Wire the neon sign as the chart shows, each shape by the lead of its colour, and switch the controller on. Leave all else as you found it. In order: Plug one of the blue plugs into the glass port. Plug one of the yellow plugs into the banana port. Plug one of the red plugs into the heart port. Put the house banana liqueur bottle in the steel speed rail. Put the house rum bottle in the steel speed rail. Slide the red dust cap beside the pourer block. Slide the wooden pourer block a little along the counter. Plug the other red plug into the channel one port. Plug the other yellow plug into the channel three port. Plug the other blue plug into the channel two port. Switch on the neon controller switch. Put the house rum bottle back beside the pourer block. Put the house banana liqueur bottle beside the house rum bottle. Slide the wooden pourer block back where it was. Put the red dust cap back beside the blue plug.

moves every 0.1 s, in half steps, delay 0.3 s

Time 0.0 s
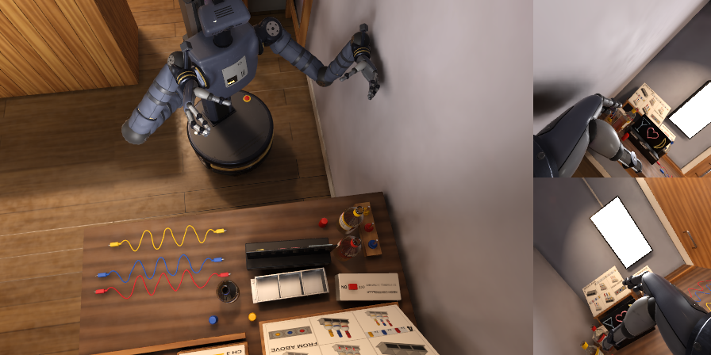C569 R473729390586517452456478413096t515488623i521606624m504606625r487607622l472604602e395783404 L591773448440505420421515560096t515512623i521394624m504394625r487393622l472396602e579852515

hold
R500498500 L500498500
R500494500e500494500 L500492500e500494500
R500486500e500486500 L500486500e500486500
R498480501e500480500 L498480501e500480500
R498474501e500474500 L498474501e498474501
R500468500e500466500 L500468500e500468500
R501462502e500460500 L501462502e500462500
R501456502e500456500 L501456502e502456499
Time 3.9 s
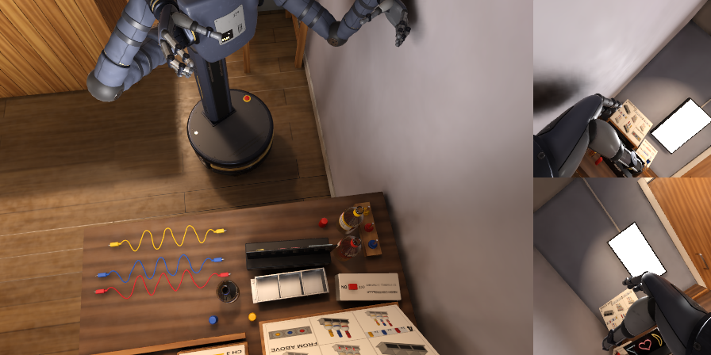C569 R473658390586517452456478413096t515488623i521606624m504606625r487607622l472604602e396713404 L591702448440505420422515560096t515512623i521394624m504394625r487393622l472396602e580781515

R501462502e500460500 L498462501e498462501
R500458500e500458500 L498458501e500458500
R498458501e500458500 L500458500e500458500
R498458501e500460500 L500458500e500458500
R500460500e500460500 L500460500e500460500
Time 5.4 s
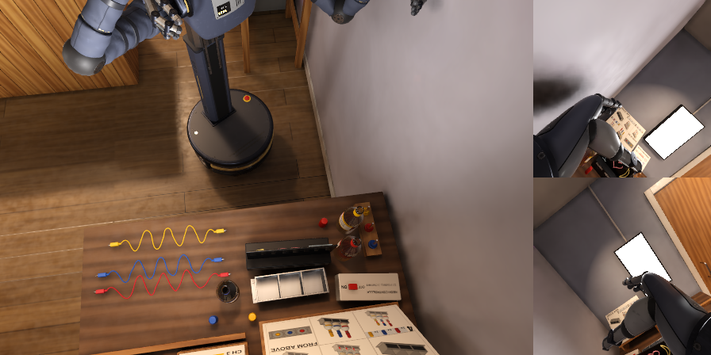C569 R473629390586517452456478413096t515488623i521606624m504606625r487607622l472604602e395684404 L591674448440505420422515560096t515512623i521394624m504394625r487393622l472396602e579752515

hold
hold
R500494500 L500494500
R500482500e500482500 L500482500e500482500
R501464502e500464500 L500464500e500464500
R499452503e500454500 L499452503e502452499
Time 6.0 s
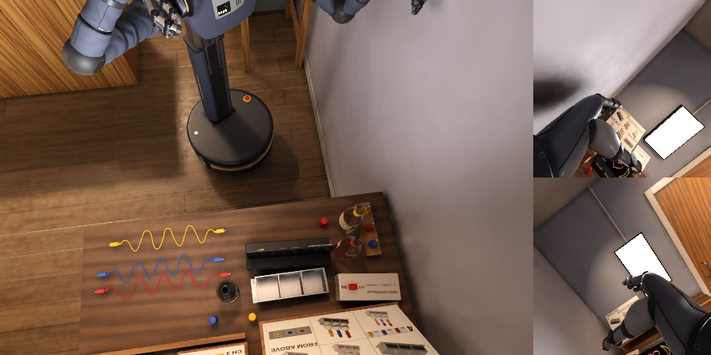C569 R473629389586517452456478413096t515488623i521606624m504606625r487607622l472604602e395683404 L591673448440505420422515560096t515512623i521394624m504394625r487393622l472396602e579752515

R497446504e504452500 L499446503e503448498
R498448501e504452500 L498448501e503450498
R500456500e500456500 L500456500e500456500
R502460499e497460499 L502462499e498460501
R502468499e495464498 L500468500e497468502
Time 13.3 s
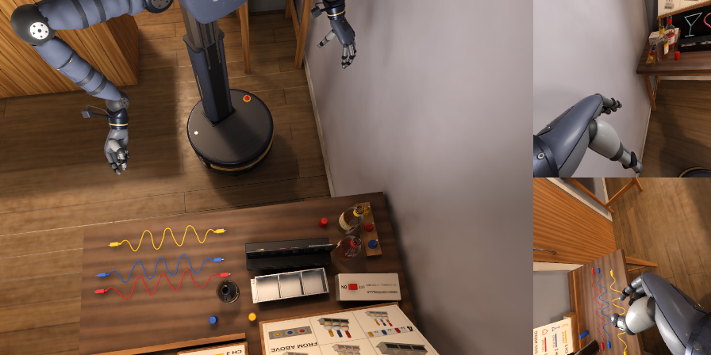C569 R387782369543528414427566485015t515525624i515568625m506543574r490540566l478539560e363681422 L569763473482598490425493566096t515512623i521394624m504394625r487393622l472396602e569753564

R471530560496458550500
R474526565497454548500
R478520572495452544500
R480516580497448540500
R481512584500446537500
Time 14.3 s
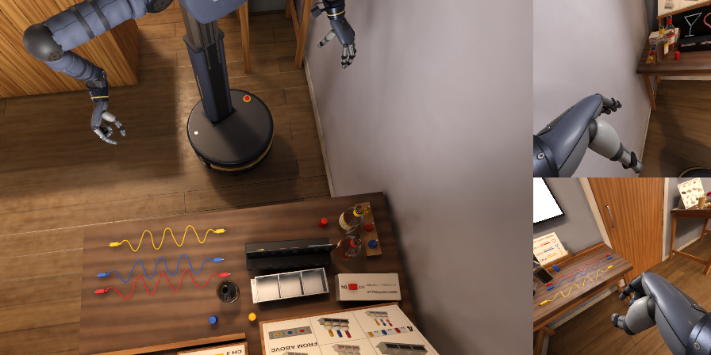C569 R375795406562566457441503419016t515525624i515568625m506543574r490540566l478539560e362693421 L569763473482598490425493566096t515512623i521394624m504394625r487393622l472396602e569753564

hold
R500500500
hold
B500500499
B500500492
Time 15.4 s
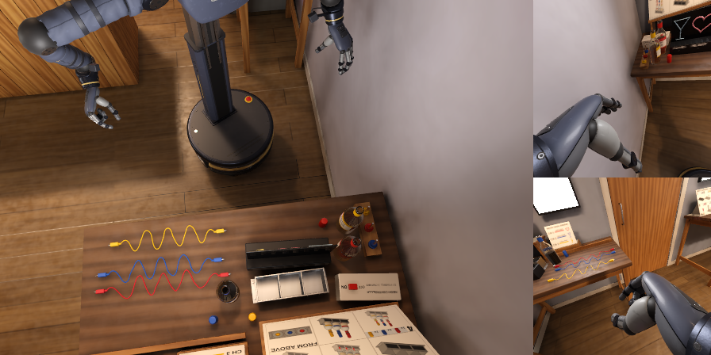C569 R366795422561571464450500414016t515525624i515568625m506543574r490540566l478539560e356694427 L565763464481598492430493571096t515512623i521394624m504394625r487393622l472396602e571753558

B500500427
R500500500500502500500 B500500428
B500500432
B500500440
B500500450
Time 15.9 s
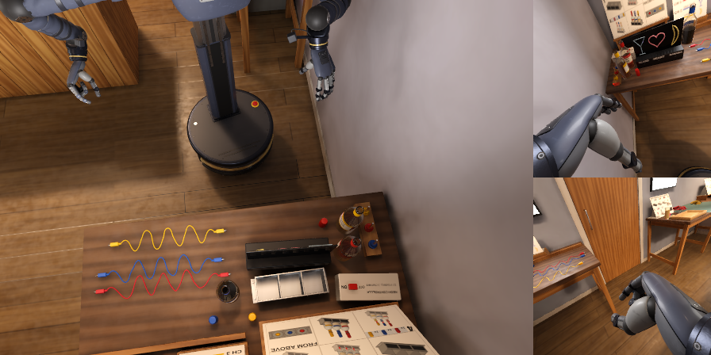C569 R342795449550570450429500429016t515525624i515568625m506543574r490540566l478539560e335694456 L546763439480598497452492587096t515512623i521394624m504394625r487393622l472396602e576754528

L503500501 B500500463
R503498498 B500500477
L505500502 B501500491
R503498496500498500500 L505500502500498500500 B506500499
B516500501
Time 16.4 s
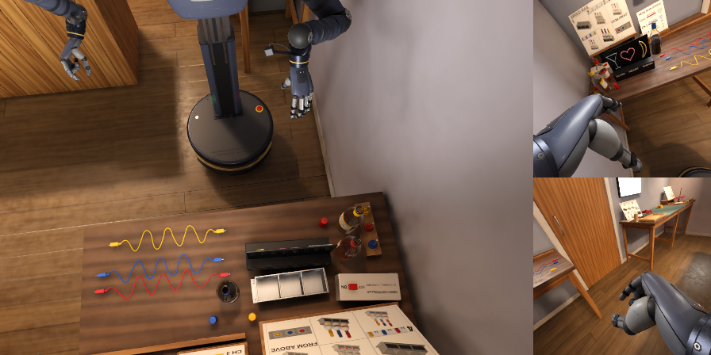C569 R330796472539570441417500445016t515525624i515568625m506543574r490540566l478539560e324695483 L528763424480598501469493595096t515512623i521394624m504394625r487393622l472396602e574753503

L500502496 B528500501
B539500501
B548500500
B555500500
B561500500
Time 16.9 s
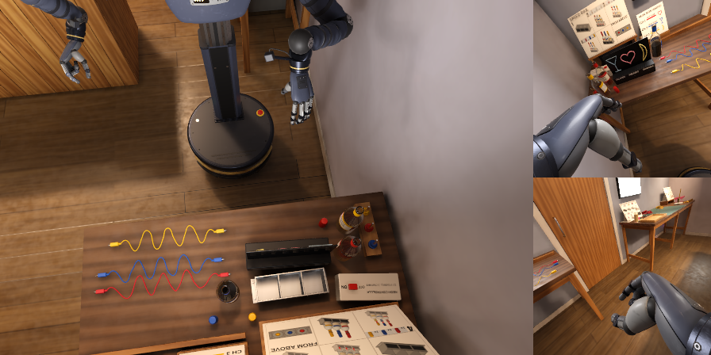C569 R332795462539570441417500445016t515525624i515568625m506543574r490540566l478539560e325694474 L529762413480598500469493595096t515512623i521394624m504394625r487393622l472396602e576753491

B565500500
B567500500
B566500500
B564500500
B561500499
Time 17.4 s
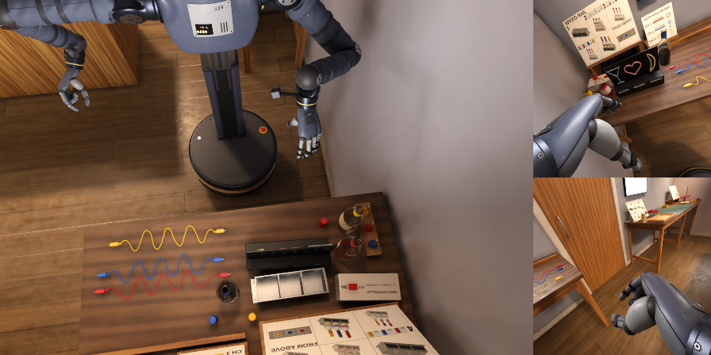C569 R337795429539570441417500445016t515525624i515568625m506543574r490540566l478539560e330694441 L534763380480598501469493595096t515512623i521394624m504394625r487393622l472396602e581753458

R500500504 B555500499
B547500500
B538500500
B527500500
B516500500
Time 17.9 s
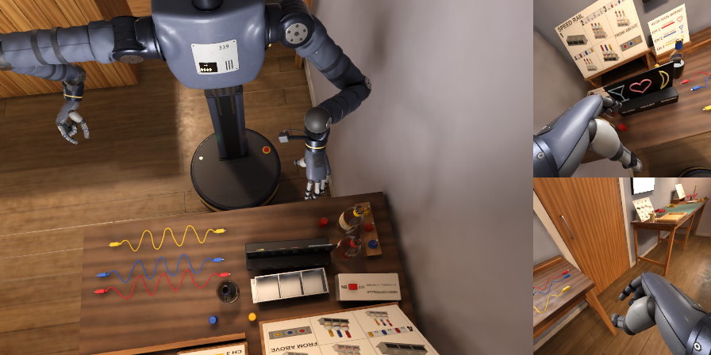C569 R341795400539571441417500445016t515525624i515568625m506543574r490540566l478539560e334694415 L539763350479598501469492595096t515512623i521394624m504394625r487393622l472396602e585753432

B506500501
B501500506
B499500515
B499500525
R502500495 L503502498 B500500534
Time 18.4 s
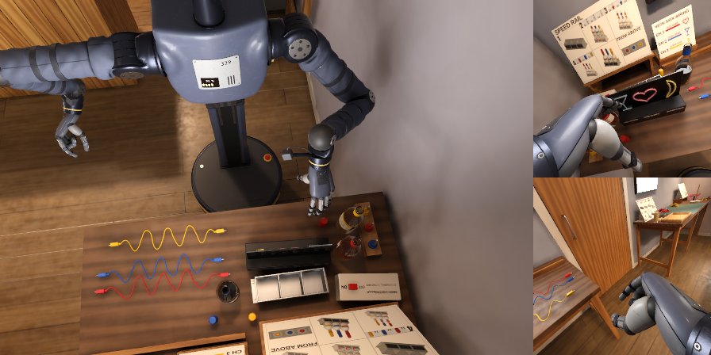C569 R343796390539571441417500445016t515525624i515568625m506543574r490540566l478539560e336694402 L541763340479598501469492595096t515512623i521394624m504394625r487393622l472396602e587753419

B500500542
B500500550
B500500558
R501498502 B500500564
L501500502 B500500569
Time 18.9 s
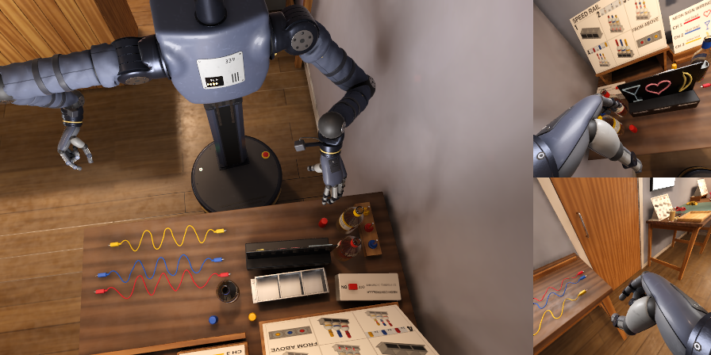C569 R350796375546570446424500435016t515525624i515568625m506543574r490540566l478539560e340694389 L552763350480598499458492590096t515512623i521394624m504394625r487393622l472396602e588753432

R502500499 B500500574
B500500578
R502500499 B500500580
B500500582
B500500583
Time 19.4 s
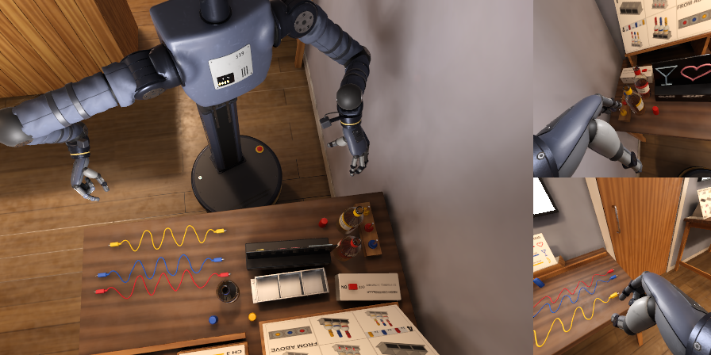C569 R371795347558570459443500418016t515525624i515568625m506543574r490540566l478539560e357694359 L573763374481598493436493577096t515512623i521394624m504394625r487393622l472396602e587753461

L501500502 B500500582
B500500579
B500500577
B500500573
B500500568
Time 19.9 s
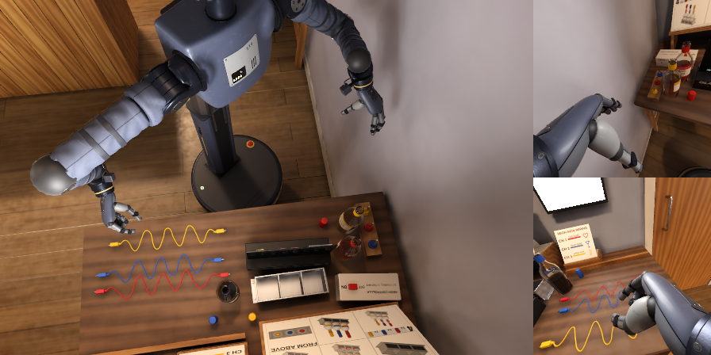C569 R408795319568570481473500404016t515525624i515568625m506543574r490540566l478539560e394694324 L589763412484598487415493552096t515512623i521394624m504394625r487393622l472396602e573753502

R498500501 B500500562
B500500555
R498500501 L499498498 B500500548
B500500539
B500500531
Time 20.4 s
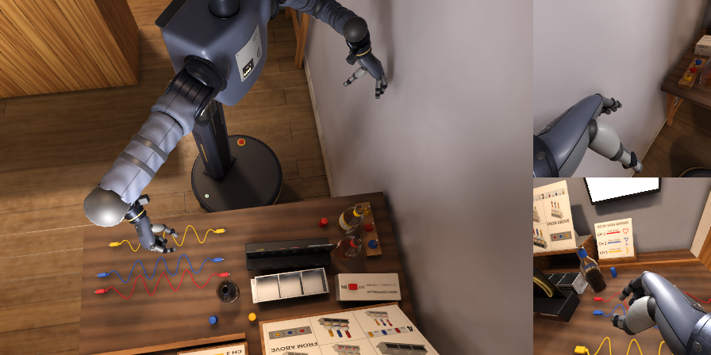C569 R437795308571570497496500400016t515525624i515568625m506543574r490540566l478539560e420694311 L593763440487598484405493531096t515512623i521394624m504394625r487393622l472396602e558753521

R498500501 L499500498 B500500522
R497500499 B500500513
R497500499 L499500498
hold
hold
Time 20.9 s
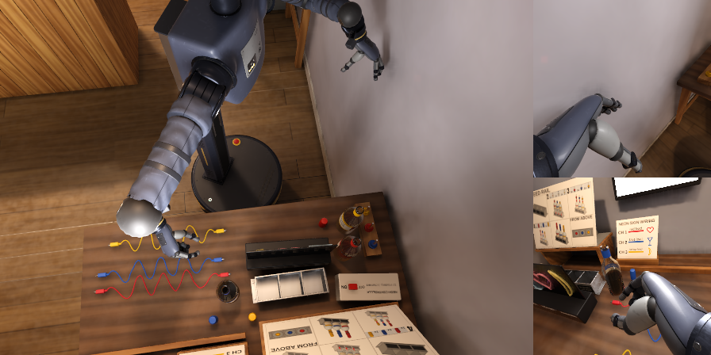C569 R454795305571570506508500400016t515525624i515568625m506543574r490540566l478539560e439694305 L592763455489598482402493519096t515512623i521394624m504394625r487393622l472396602e546753533

hold
hold
R499522494
R497546486
R495570478500502500500
R492586473
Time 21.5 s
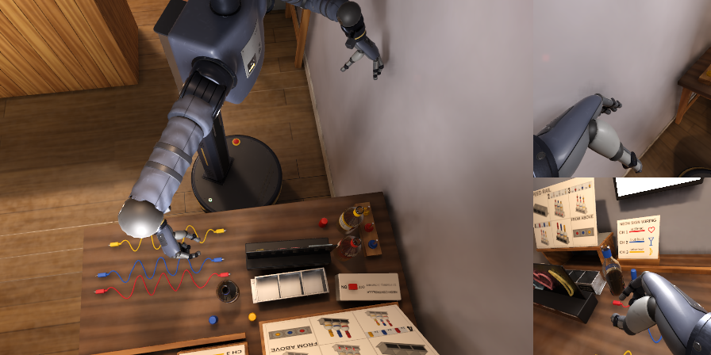C569 R454795305571570506508500400016t515525624i515568625m506543574r490540566l478539560e439694305 L592763454489598483402493519096t515512623i521394624m504394625r487393622l472396602e546753533

R497594474500504500500
R503586480
R508560489499502503500
R510532497
R507514501
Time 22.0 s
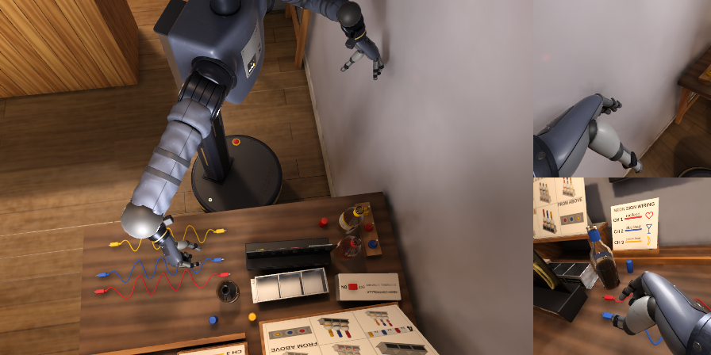C569 R452815299571570505507500400016t515525624i515568625m506543574r490540566l478539560e435710308 L592763454489598483402493519096t515512623i521394624m504394625r487393622l472396602e546753533

hold
hold
hold
hold
hold
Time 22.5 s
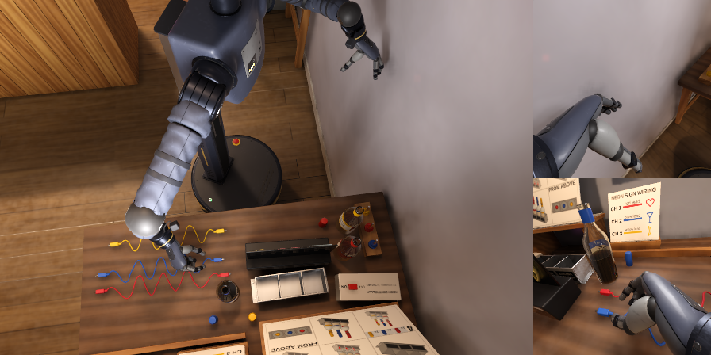C569 R454824298571571504506500400016t515525624i515568625m506543574r490540566l478539560e434718310 L592763454489598483402493519096t515512623i521394624m504394625r487393622l472396602e546753533

hold
R520508503
R540518503500498500500
R550530504
R548536503500498500500
R529528502500498500500
R512516500
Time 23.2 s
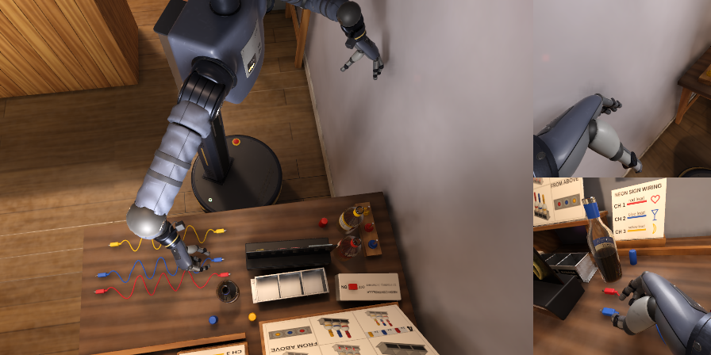C569 R459826298571571505507500400016t515525624i515568625m506543574r490540566l478539560e435719310 L592763455489598483402493519096t515512623i521394624m504394625r487393622l472396602e546753533

hold
hold
R500500500
hold
hold
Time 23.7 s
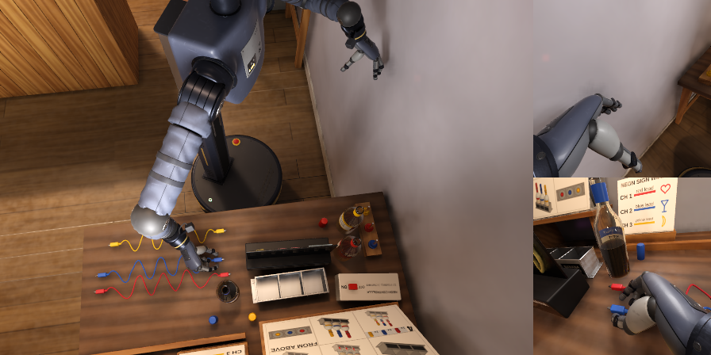C569 R465832299571571506508500400016t515525624i515568625m506543574r490540566l478539560e436724312 L592763454489598483402493519096t515512623i521394624m504394625r487393622l472396602e546753533

R500504500
R500508500
R500512500
R500512500
R500512500
R500512500
R501500502
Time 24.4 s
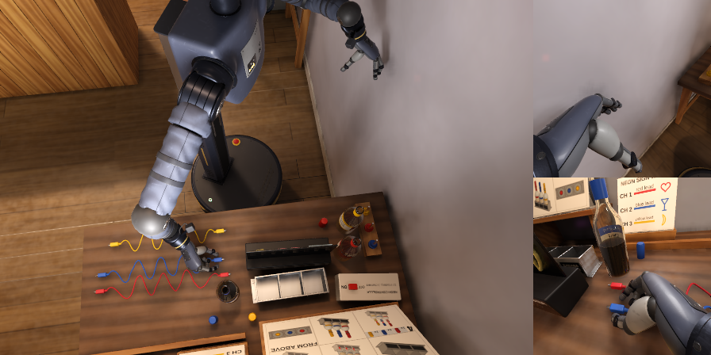C569 R465834299571570506508500400016t515525624i515568625m506543574r490540566l478539560e435726312 L592763454489598483402493519096t515512623i521394624m504394625r487393622l472396602e546753533

hold
R502500499t498500500
hold
hold
hold
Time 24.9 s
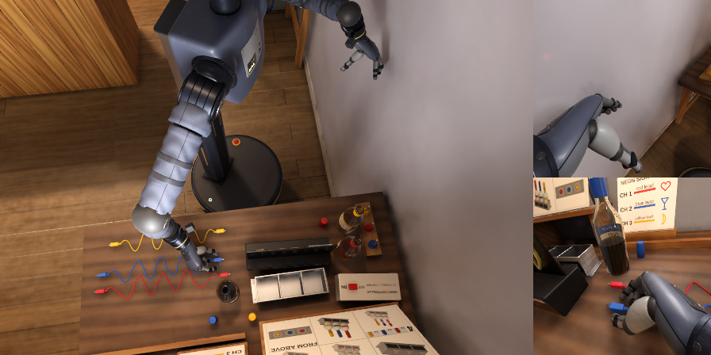C569 R465834299571571506508500400016t516525624i515568625m506543574r490540566l478539560e435726312 L592763455489598483402493519096t515512623i521394624m504394625r487393622l472396602e546753533

R500498500499498503500t499505500i500495500
hold
Rt500505500i500495500
R498498501t500505500i500495500
Ri501495500
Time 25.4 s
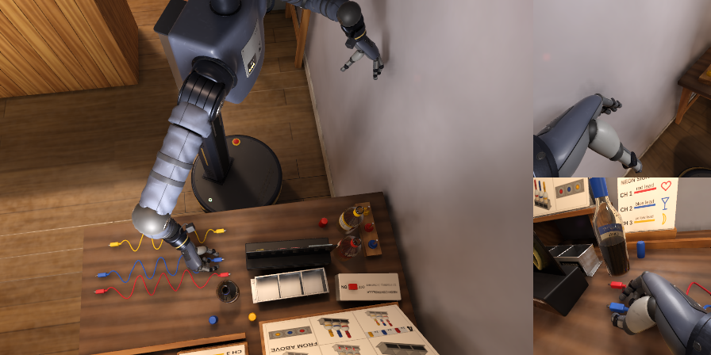C569 R465834299570571506509500400012t515528624i515566625m506543574r490540566l478539560e436725312 L592763455489598483402493519096t515512623i521394624m504394625r487393622l472396602e546753533

Rt500505500i501495500
Rt500505500i501495500
Rt500506498i500494498
Rt502517494i503483493m500500497r500500497l501501498
Rt503527488i505474487
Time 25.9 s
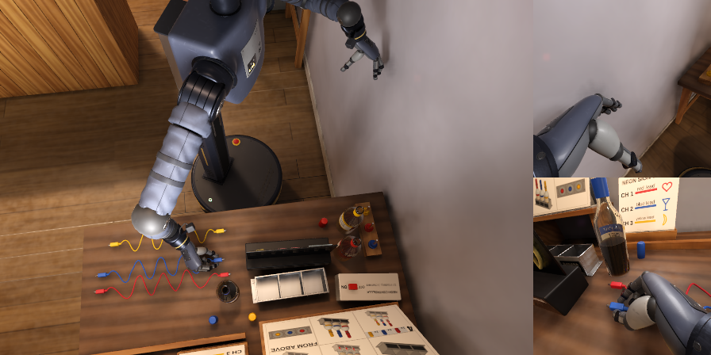C569 R465833299570571506509500400003t515533625i516560626m506543574r490540566l478539560e435725312 L592763455489598483402493519096t515512623i521394624m504394625r487393622l472396602e546753533

R501498502t503529487i505473486m500500497r500500497l501501497
R504484507i505472486m500500497r500500497
R508468518502502499500t504529487m500500497r500500497l500500498
R515460544506516494500m500500497r500500497l500500498
R525460569512530489500m500500497r500500497l500500498
